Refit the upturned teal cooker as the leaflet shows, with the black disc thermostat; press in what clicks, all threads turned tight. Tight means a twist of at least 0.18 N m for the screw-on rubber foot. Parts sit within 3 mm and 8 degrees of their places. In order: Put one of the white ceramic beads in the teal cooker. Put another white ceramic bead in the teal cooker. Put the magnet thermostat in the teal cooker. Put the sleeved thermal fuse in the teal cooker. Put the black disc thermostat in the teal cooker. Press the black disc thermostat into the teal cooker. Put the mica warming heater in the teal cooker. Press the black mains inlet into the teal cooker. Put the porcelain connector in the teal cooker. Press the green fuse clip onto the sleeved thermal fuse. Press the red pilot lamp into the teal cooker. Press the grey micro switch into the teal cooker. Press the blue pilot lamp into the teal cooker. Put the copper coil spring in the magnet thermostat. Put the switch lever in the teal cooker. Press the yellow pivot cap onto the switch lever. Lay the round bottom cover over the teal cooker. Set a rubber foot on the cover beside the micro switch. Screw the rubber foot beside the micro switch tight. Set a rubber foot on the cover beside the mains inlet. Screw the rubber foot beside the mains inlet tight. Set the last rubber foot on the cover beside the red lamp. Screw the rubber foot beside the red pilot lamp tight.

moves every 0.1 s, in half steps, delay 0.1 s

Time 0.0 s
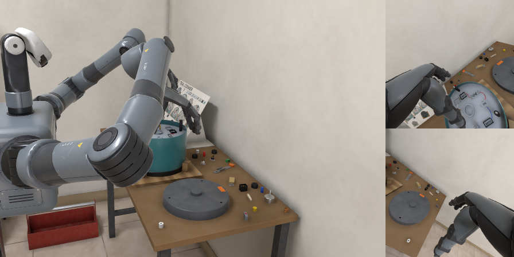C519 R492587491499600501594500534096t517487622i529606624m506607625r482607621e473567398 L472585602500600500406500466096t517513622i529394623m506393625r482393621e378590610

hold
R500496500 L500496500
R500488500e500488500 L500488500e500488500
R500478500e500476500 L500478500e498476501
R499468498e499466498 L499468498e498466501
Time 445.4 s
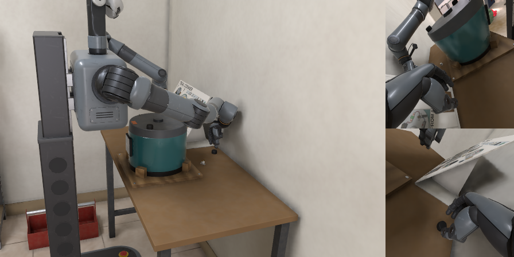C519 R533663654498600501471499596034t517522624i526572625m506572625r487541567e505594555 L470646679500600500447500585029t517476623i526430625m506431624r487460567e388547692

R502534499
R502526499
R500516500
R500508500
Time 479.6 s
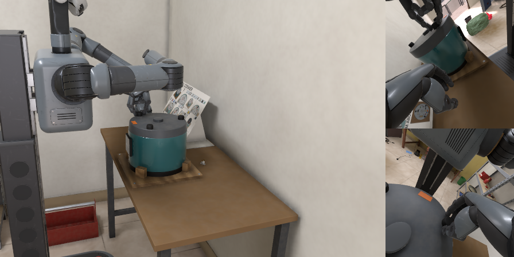C519 R446614622498600500403498474021t517527624i525565625m506564625r487540566e484559547 L442646667500600500447500585029t517476623i526430625m506431624r487460567e361546681

Rt501514496i499492498m500495498r500500497
Rr500500497
R500500500500504500500r500500497
R500502500500538500500t502512497r500500497
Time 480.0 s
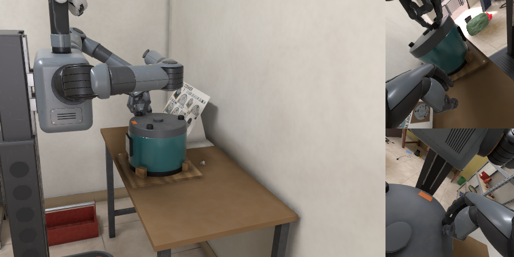C519 R446614622498600500403498474019t517529623i525565625m506564624r487540563e484559547 L442646667500600500447500585029t517476623i526430625m506431624r487460567e361546681

R500502500500578500500r500500497e531484437
R502500499502596499500t502514496
R502502499500600500500t501516496i499491498m500494498r500501498
R503502501500594500500t502517495i499490497e515450431
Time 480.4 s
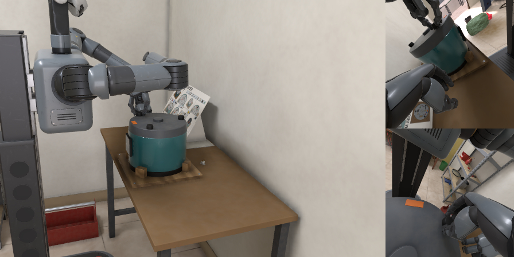C519 R446614622499600500405499531019t517529623i525565625m506564624r487540559e490554531 L442646667500600500447500585029t517476623i526430625m506431624r487460567e361546681

R503502501500590500500t502518494i499489496m500493497r500501499e498414449
R503502501502580499500r500501499
R503502501502566499500t502518495i499489497r500501499
R503502501502558499500e471418500
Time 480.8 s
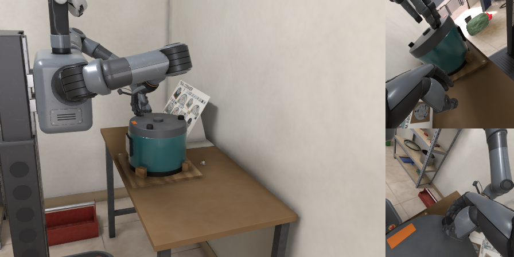C519 R446614622498600499438500578019t517529623i525565624m506564624r487542557e489540524 L442646667500600500447500585029t517476623i526430625m506431624r487460567e361546681

R504502500500554500500e472434504
R502502499498558501500
R502502499500564500500
R504502500500568500500
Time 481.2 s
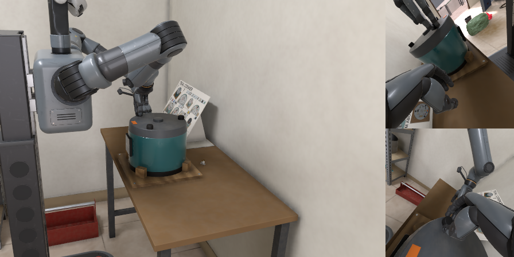C519 R445614622498600499482501598019t516529623i525565625m506564624r487542557e486530523 L442646668500600500447500585029t517476623i526430625m506431624r487460567e361546681

R504502500500580500500
R503502501499594498500e499518543
R503502501499600498500
R504502500501602497500e473500580
